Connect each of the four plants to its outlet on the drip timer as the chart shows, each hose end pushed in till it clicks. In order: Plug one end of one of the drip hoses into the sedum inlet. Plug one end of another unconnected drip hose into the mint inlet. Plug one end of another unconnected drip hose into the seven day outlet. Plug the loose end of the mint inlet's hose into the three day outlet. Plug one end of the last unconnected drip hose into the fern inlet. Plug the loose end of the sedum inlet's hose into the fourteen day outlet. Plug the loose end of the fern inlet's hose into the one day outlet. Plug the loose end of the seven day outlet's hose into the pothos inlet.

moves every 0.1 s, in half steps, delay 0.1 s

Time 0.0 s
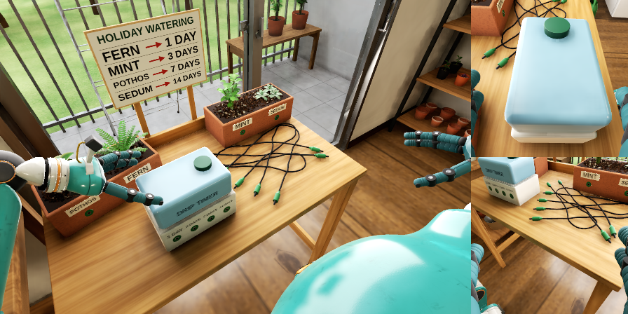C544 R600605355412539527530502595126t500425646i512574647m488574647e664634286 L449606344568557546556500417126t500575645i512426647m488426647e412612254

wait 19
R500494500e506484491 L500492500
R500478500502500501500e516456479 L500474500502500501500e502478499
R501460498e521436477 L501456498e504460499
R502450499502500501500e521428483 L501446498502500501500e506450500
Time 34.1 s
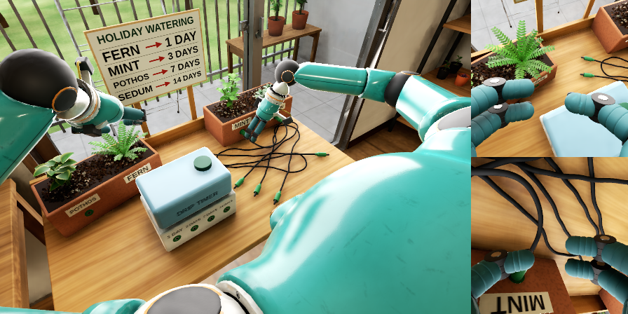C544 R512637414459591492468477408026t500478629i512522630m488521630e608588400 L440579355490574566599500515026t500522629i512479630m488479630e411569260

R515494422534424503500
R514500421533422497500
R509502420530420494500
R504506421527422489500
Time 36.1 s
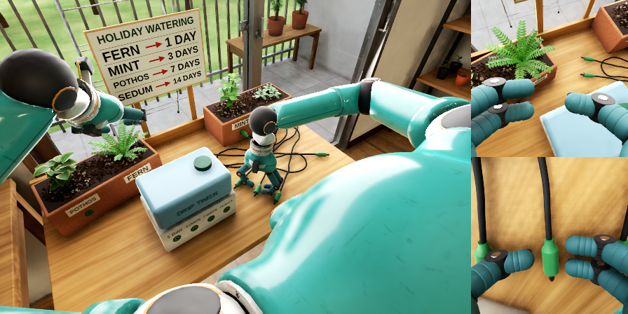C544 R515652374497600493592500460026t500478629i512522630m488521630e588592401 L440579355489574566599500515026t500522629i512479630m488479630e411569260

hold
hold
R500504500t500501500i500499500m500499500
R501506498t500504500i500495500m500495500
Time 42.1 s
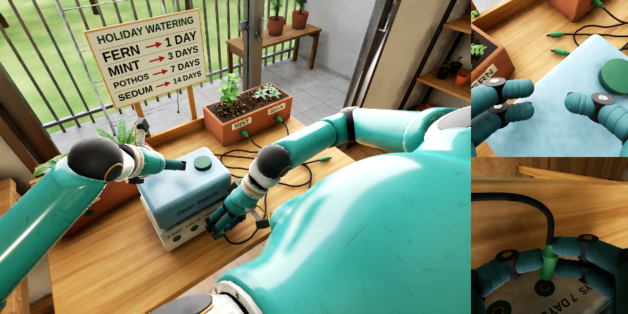C544 R488644334445581477442444440006t500487629i512509630m488511632e578609392 L458609357513572568598500481026t500522629i512479630m488479630e414588255

R490504508 L500512500
R492502509 L500508500
L500506500
R498500503
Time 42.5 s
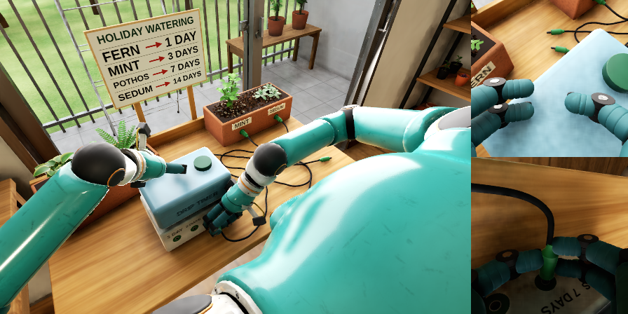C544 R486644335445581477443444440006t500487629i512509630m488511632e578608393 L458611357513572568598500481026t500522629i512479630m488479630e414590255

Rt500513492i500490494m500486492
Rt500515491i500489493m500485491
R498500503502500501500t500516489i500488492m500484490
R491500513 L499506502
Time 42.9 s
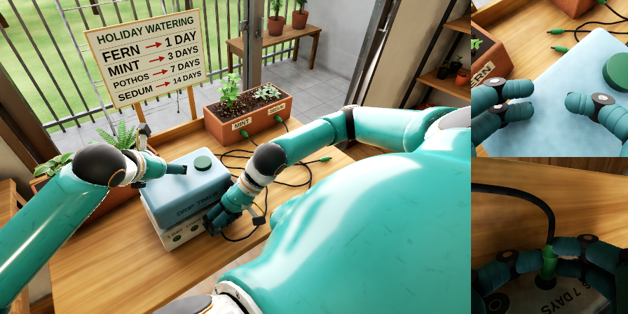C544 R486644335445581477443444440005t500487629i512509630m488511632e578608393 L458611357513572568598500481026t500522629i512479630m488479630e414590255

R486500522502502501500t500516490 L499512502
R486500522 L500510500
L500508500m500500501
R497500505
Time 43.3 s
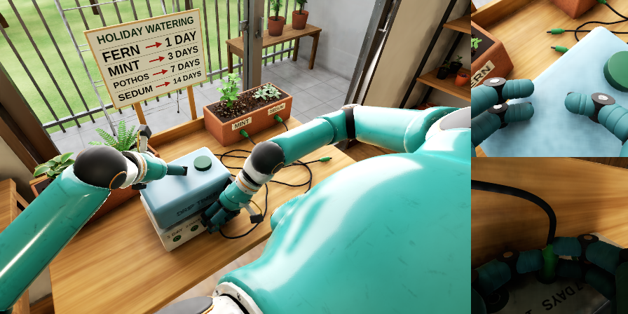C544 R485644337445580478443444439005t500488629i512509630m488511632e578607393 L458612357513572569598500481026t500522629i512479630m488479630e415591254

R502500497
R503500495 Lm500500502
Rt500514491i500489493m500485491
Rt500515491m500484491 L501506498m500498503
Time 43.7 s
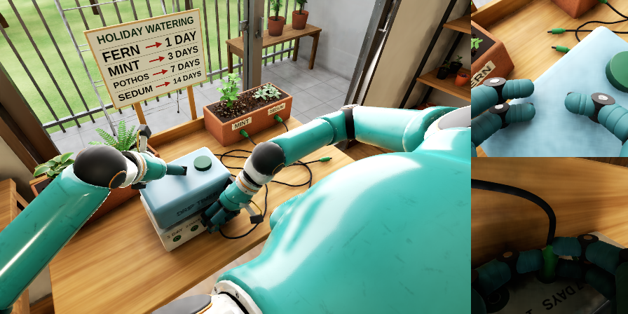C544 R485644337444580479443445440005t500488629i512509630m488511632e578607393 L458612357513572568598500481025t500522629i512479630m488480629e414591254

Rt500515490i500488493
L501504498m500498503
R501500498t500510493i500494495m500490493 L501490498m500497503
R499500502t500499499i500504499m500501497 L500476500m500497503
R501500503t500491501i500511501m500509499 L500464500m500499501
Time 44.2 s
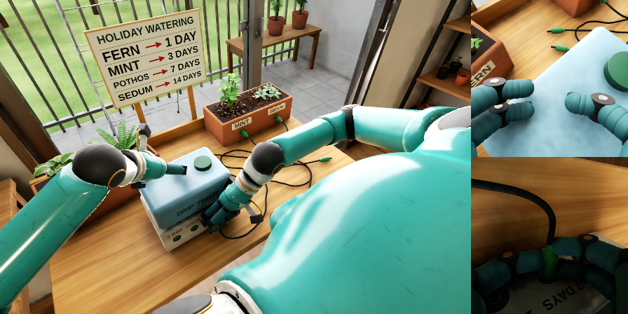C544 R485645337445580479443445440005t500488629i512509630m488511632e578607393 L458612356513572568598500481026t500522629i512479630m488479631e414590255

Rt500490501i500512501m500510499 L500464500m500501499
Rt500490502i500511501m500510500 L502478501
R500502500t500496500i500505500m500505500
Ri500501500m500501500 L500500500
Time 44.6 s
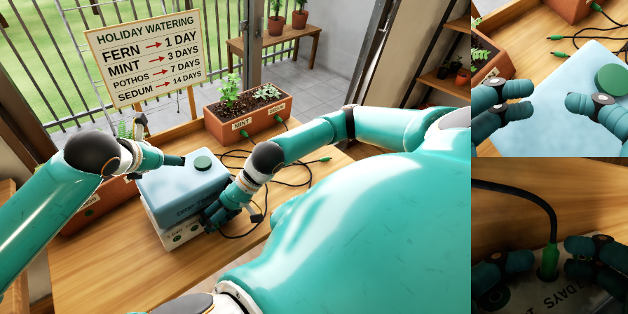C544 R485645338445580479443444440027t500477630i512521631m488521630e578607393 L458605357513572568598500481026t500522629i512479630m488479631e413587256

hold
Rt500501500 E498500
E482500
E455500
E431500
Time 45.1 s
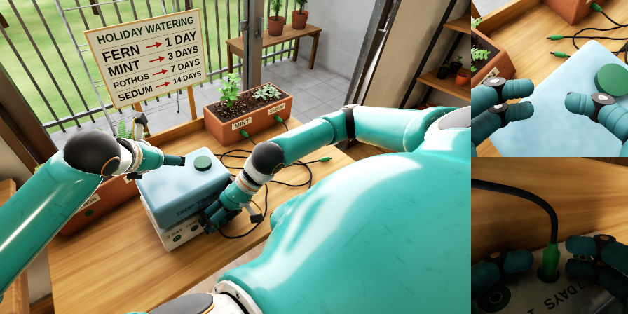C544 R485645338445580479443445440027t500478629i512521631m488521630e578607393 L458605357513572568598500481026t500522629i512479630m488479631e413587256

E425500
E443500
hold
hold
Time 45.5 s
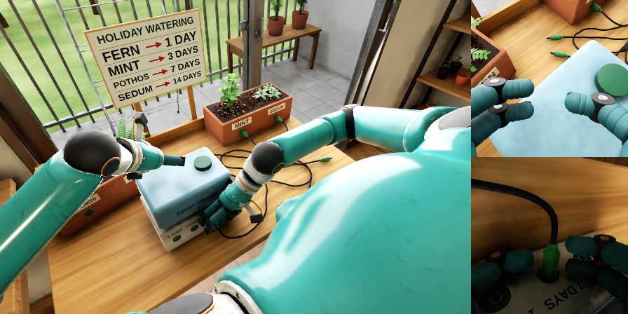C544 R485645338445580479443445440026t500478629i512521631m488521630e578607393 L458605357513572568598500481026t500522629i512479630m488479631e413587256

hold
hold
hold
hold
R518486502
